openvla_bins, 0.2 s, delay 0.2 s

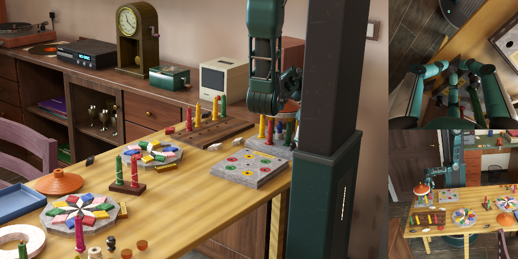R 377 62 1829, 0 93 37, -89 -17 42, 21, tips 0 -19 153, 16 9 152, -16 9 152. Base. Camera 1615, 0 -93 -37

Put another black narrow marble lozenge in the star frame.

126 108 121 128 101 117 12 128 128 128 128 128 128 128 128 128 128 128 128
